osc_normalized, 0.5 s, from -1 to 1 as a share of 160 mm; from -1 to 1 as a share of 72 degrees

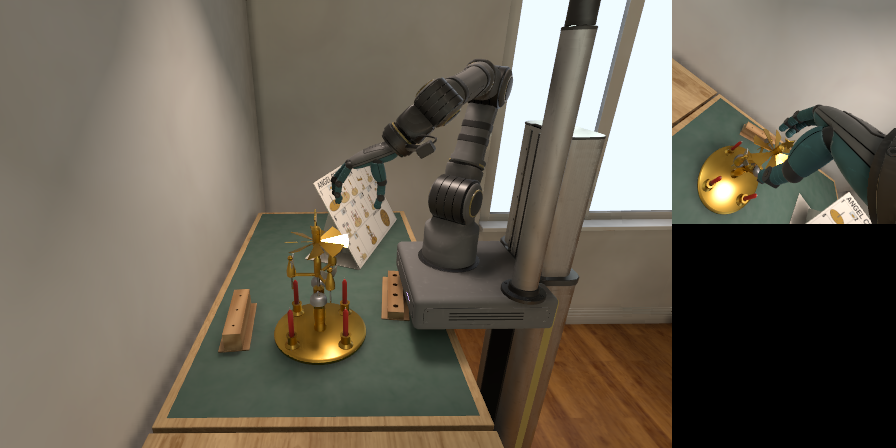R 298 191 1165, 13 0 -99, 98 -16 13, 60, tips 13 3 104, 20 75 105, 6 75 105. Base. Camera 332 869 1414, 1 -92 -40, -100 -1 -1

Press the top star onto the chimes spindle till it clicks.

done
